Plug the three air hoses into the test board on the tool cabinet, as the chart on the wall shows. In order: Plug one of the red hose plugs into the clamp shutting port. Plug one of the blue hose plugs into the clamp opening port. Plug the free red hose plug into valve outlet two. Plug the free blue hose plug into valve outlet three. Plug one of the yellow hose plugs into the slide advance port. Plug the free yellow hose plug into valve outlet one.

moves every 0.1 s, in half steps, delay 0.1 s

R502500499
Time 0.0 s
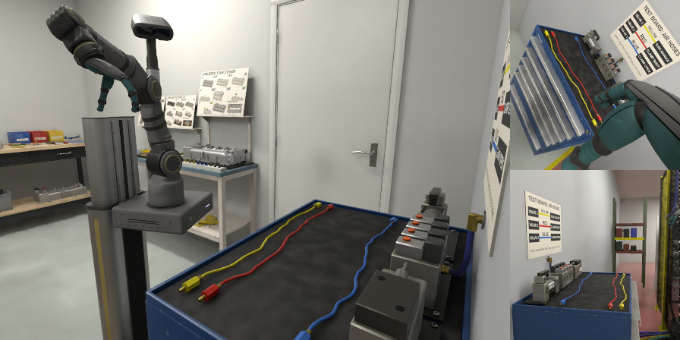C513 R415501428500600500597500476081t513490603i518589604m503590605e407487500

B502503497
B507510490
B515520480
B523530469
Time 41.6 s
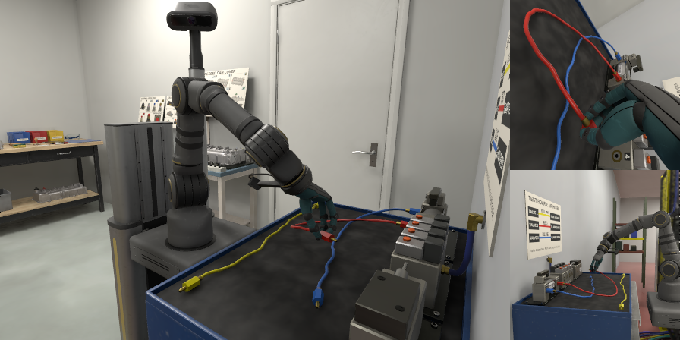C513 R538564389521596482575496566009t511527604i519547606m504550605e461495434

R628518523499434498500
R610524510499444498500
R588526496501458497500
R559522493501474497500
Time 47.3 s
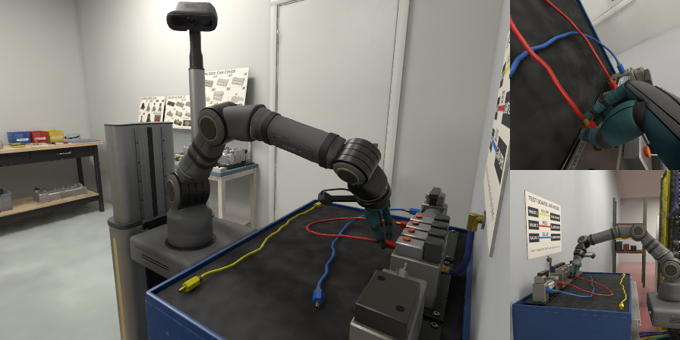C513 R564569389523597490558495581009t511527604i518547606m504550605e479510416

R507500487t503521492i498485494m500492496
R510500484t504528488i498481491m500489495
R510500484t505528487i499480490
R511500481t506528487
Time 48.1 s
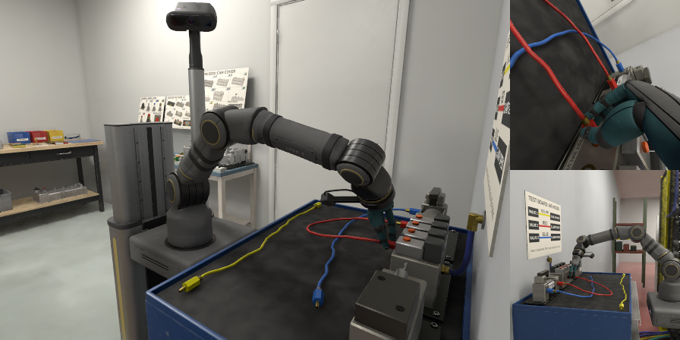C513 R566569387523597490558495581008t511529604i518547606m503551606e481513414

R508500480
hold
hold
R504500489
R500500496
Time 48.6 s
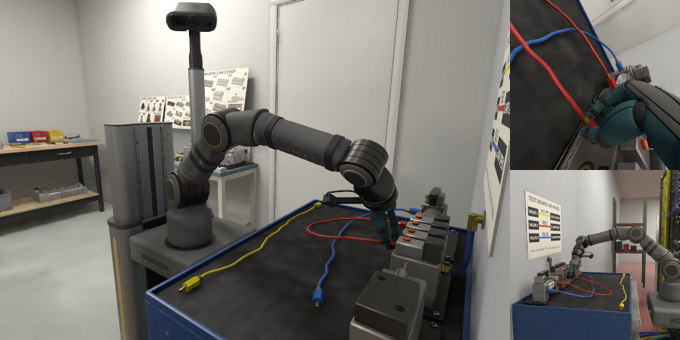C513 R566569387523597491557494582008t512530604i518548606m503552606e481513413

R497500499
R496500502
R496500502
hold
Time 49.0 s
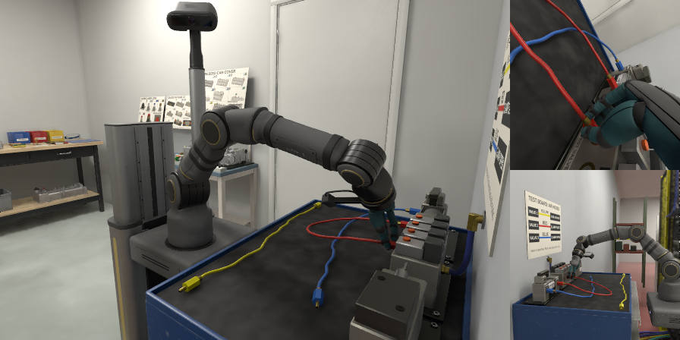C513 R566569387523597490558495581008t510529604i518548606m503552606e480511415

Rt505525489i499480491
R497498499t505520492i499483493m501490496
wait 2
R499498498t505518493i499486494m501492496
R501498497t504507497i500496497m500498498
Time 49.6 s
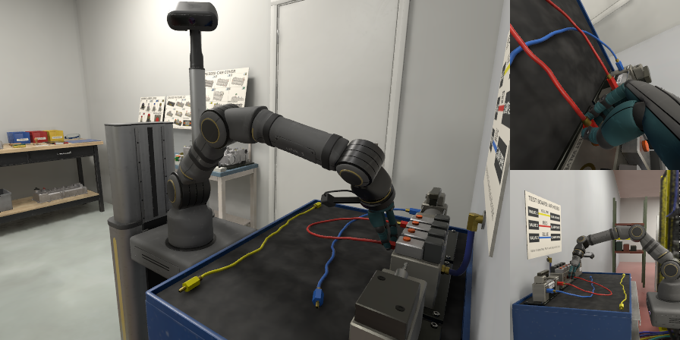C513 R566569387523597489558495581008t510529604i517548606m503551606e480511415

Rt503495500i501508499m500506499
Rt503491501i501512500m500508500
Rt502489501i500512500m500508500
R497498499t501493500i500507500m500504500
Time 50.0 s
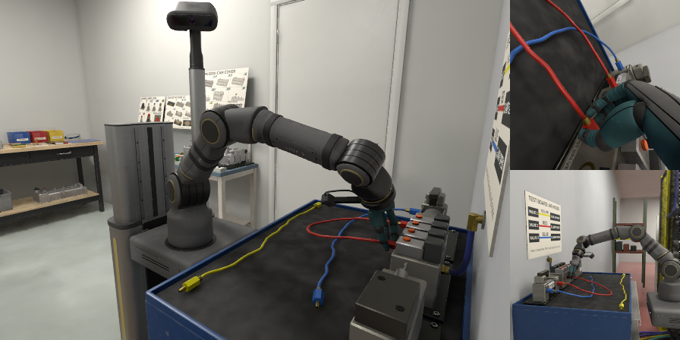C513 R566569387523597489558495581025t513521604i518559605m503559605e480511415

R481480498500506500500t500498500i500502500
R461462493500516500500i500499500
R431454478500540500500
R409460461499562498500
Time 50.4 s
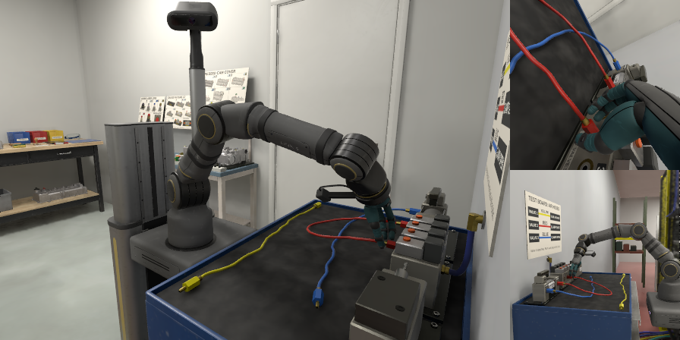C513 R561565386523597487565495576029t513519604i518560605m503560605e475507418

R392478444499578498500
R386492434497584499500
R387506431498586501500
R394512430498584501500
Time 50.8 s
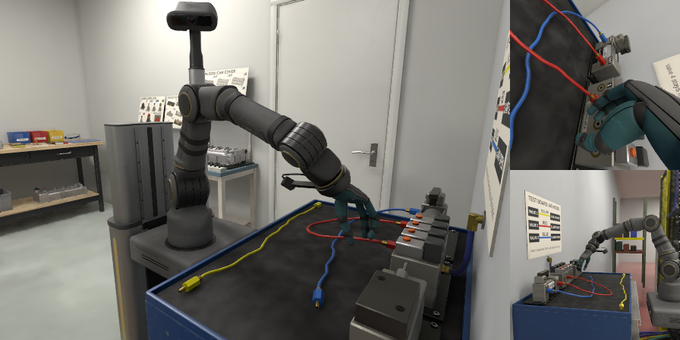C513 R543562376515596478591495540029t513519604i518560605m503560605e463497429

R405518440498574501500
R421518450498560501500
R451514469498538501500
R476508483500520500500
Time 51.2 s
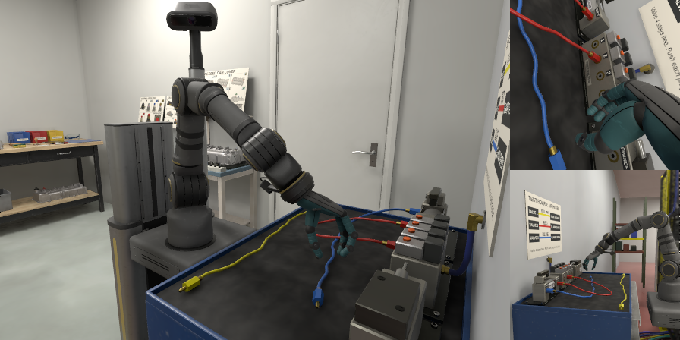C513 R529565367506596473600495505029t513519604i518560605m503560605e458494436

hold
hold
hold
hold
R493518495500502500500
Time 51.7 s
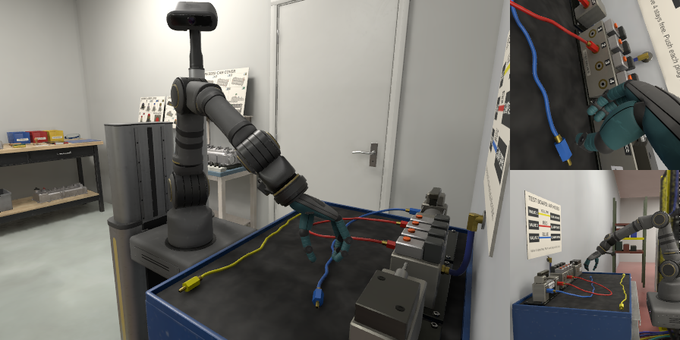C513 R528565366506596473600495501029t513519604i518560605m503560605e458494437

R487536487500504500500
R484556481500506500500
R485564479
R490562480
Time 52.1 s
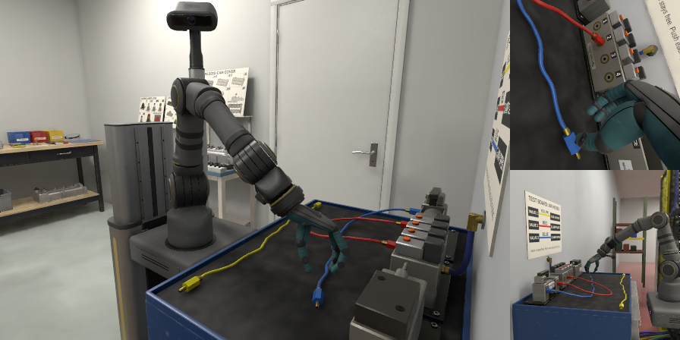C513 R526572364505596473600495499029t513519604i518560605m503560605e459495433

R495552485499502503500
R497532490
R500516496
R502504499500500500500
